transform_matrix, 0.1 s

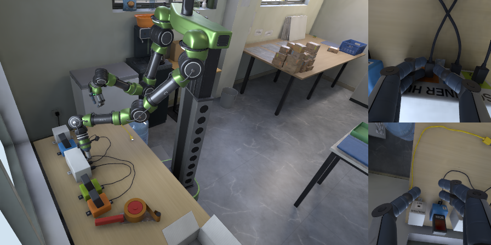R 509 -182 1022, 0 0 -100, -53 85 0, 31, tips 0 -24 145, 12 23 146, -12 23 146. L 619 116 852, 0 -6 -100, -25 97 -6, 10, tips 0 14 144, 12 -13 147, -12 -14 146. Base. Camera 600 1173 1906, -39 -70 -60, -91 40 13
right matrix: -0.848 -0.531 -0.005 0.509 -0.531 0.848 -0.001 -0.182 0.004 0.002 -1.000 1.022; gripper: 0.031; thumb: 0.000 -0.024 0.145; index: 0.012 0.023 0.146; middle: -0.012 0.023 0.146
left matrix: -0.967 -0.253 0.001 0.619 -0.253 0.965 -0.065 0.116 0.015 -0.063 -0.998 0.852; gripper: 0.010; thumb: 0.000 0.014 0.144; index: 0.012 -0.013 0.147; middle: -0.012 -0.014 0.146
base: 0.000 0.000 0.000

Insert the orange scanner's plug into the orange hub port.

right matrix: -0.848 -0.531 -0.006 0.510 -0.531 0.848 -0.001 -0.181 0.005 0.002 -1.000 1.022; thumb: 0.000 -0.025 0.145; middle: -0.012 0.024 0.147
left matrix: -0.967 -0.255 0.008 0.627 -0.255 0.965 -0.065 0.117 0.009 -0.064 -0.998 0.853; gripper: 0.000; thumb: 0.000 -0.012 0.130; index: 0.012 0.012 0.135; middle: -0.012 0.009 0.134
